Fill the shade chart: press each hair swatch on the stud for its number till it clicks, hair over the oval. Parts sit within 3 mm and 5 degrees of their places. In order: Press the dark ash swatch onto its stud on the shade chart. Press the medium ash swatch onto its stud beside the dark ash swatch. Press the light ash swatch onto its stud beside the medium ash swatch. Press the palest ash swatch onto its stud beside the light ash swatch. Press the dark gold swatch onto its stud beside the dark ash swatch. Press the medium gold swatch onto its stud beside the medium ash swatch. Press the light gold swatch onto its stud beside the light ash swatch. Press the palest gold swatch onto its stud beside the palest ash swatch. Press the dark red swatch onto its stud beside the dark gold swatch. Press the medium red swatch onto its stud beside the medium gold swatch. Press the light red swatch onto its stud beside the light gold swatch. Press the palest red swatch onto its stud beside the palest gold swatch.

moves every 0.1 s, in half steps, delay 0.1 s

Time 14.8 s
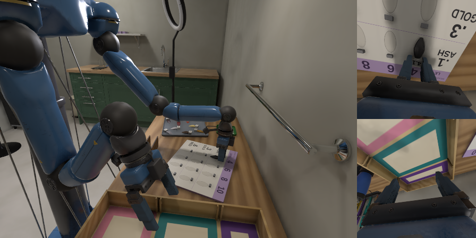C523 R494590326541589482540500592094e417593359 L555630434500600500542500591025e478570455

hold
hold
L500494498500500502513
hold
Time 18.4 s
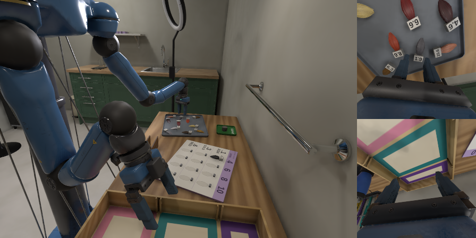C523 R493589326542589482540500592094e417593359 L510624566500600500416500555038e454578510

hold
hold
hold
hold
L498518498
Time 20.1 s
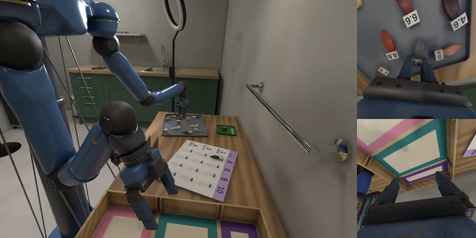C523 R493589326541589482540500592094e417593359 L509629567500600500415500553025e454579509

L508460467500510500500
L516470439500518500500
L522480415500524502500
L528488394498528502500
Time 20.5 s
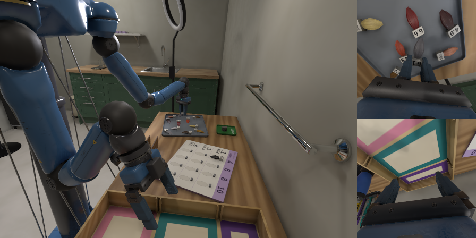C523 R493589326541589481540500592094e417593359 L512622557500600501421500561025e454580506

L532492382498532500500
L533496376500534500500
L531498376500534498500
L531500378500534498500
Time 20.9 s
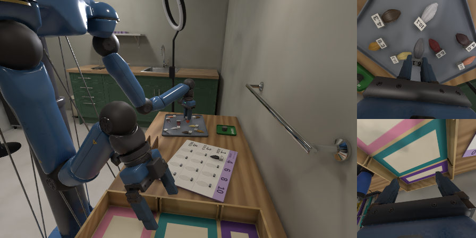C523 R493589326541589481540500592094e417593359 L519620531500600501438499579025e453585494

L533500376500536498500
L533500376498536496500
L533500376498534498500
L533500376498534500500
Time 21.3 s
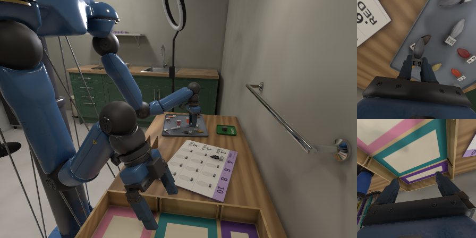C523 R493589326541589481540500592094e417593359 L526620504502600501462500592025e452587483

L533500376498534502500
L533500376500534502500
L535498376500534504500
L533500378498536504500
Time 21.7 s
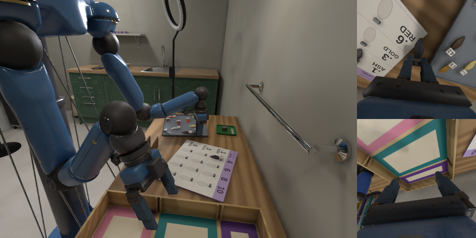C523 R493589326541589481540500592094e417593359 L533620476501600501487499599025e456586475

L533500378498536500500
L533502376498534498500
L533502376498534500500
L533504378498534500500
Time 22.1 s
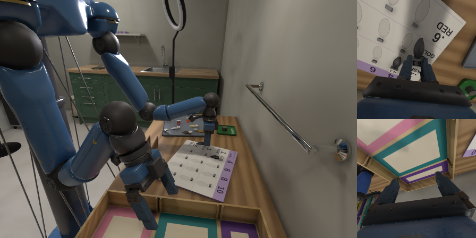C523 R493589326541589481540500592094e417593359 L540621449500600501514500599025e463582465

L533506380500534500500
L527508398500528498500
L522508419498522498500
L514506447498516500500
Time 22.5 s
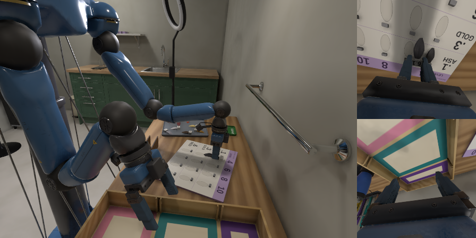C523 R493589326541589482540500592094e417593359 L546622425500600501536499593025e472574453

L508504469498510500500
L505502486
hold
L500498500500500500500
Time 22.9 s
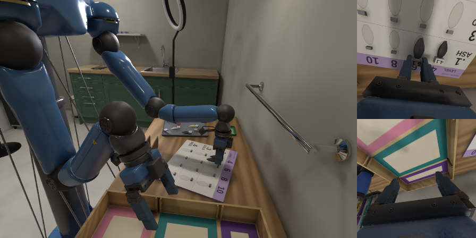C523 R493589326541589482540500592094e417593359 L548623419500600500542500591025e475571449

hold
L500502500
L500514502
L500524502
L498526502
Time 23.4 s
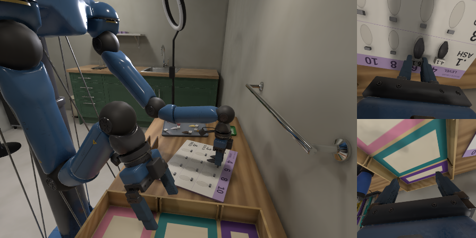C523 R493589326542589482540500592094e417593359 L548625419500600500542500591025e475571449

L498522500
L500526500
L500528500
L500534500
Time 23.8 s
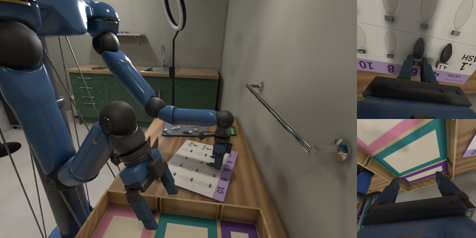C523 R493589326542589482540500592094e417593359 L548630419500600500542500591025e474571449

L500540500
L500522502
L500500502
L498496500
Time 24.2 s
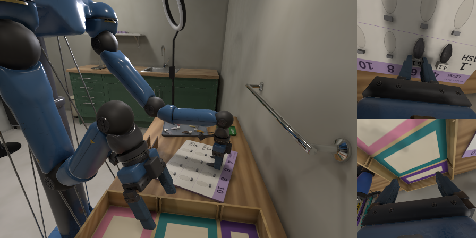C523 R492589326542589482540500592094e416593360 L548630419500600500542500591025e475570449

L498494500
hold
hold
L500494500500500500513
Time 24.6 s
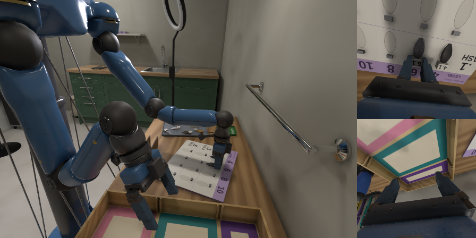C523 R493589326541589482540500592094e417593359 L548630419500600500542500591025e474572449

hold
hold
hold
L498498500
